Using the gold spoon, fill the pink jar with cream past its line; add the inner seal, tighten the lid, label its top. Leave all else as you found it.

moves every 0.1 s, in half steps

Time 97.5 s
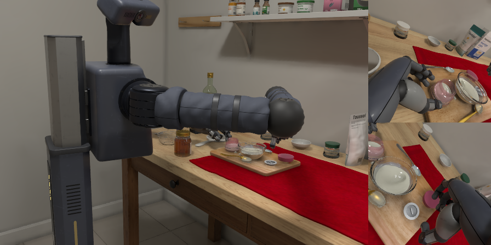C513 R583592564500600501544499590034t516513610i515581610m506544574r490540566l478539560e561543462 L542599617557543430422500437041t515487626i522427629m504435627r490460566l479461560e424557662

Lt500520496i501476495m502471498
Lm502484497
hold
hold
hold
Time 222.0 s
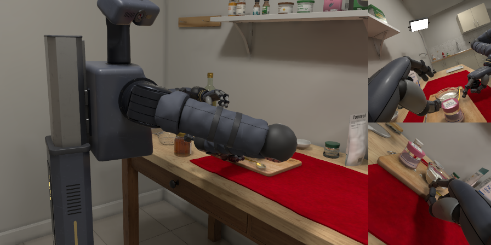C513 R546611564528592529563460566000t533578594i529610622m505540564r490538559l478538554e560560466 L537572627528559424449576540049t515485625i524421625m506421626r490460566l478461560e438568659

R530482469496514505500
R539490471497512503500e497480471
R542498477499512502500e496486474
R539504484500510500500e495494481
R530508491500506500500e496498490
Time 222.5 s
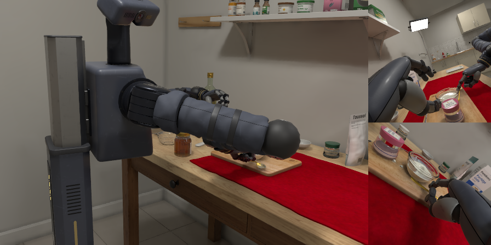C513 R555609557528593524571463560000t533578594i529610622m505540564r490538559l478538554e559556459 L537572626528559424449576540049t515485625i524421625m506421626r490460566l478461560e438569659

R520514500e498502499
R508516506
R500516504
R496514500
R493508497
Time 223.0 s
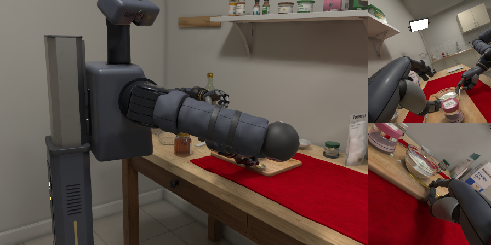C513 R558613557529593523572463559000t533578594i529610621m505540564r490538559l478538554e559558459 L537572627528559424449576541049t515485625i524421625m506421626r490460566l478461560e438569659

R491502496
R489500495
R490500493
R492500494500502500500
R497496497
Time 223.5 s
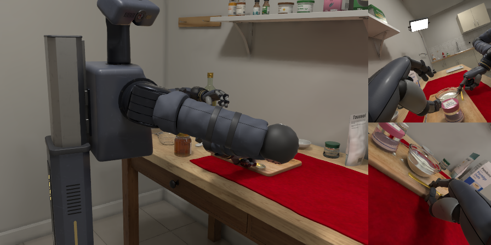C513 R556614555529593523572463558000t533578594i529610621m505540564r490538559l478538554e559559459 L537572627528559424449576541049t515485625i524421625m506421626r490460566l478461560e438569659

R504488500
R513480495
R518474479
R521476461e488470447
R524490449e479476437
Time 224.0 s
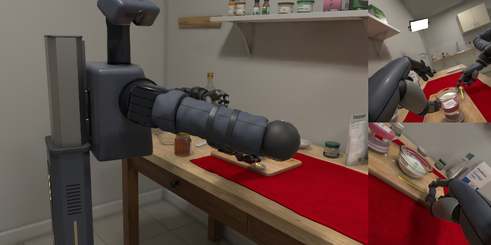C513 R559609551529593523573463558000t533578594i529610621m505540564r490538559l478538554e557554452 L537572627528559424449576540049t515485625i524421625m506421626r490460566l478461560e438569659

R525502447e474484434
R523506447e469488435
R521506450e469490441
R518506458e473488451
R513504469e478492465
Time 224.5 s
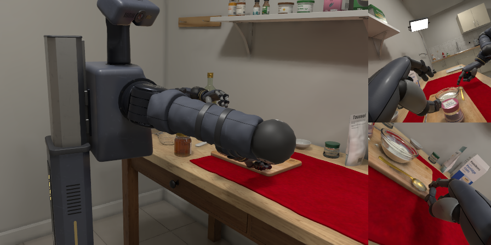C513 R565610539529593523573463558000t533578594i529610621m505540564r490538559l478538554e550551436 L537572626528559424449576540049t515485625i524421625m506421626r490460566l478461560e438569659

R507500483
hold
hold
R497508501
R496514500
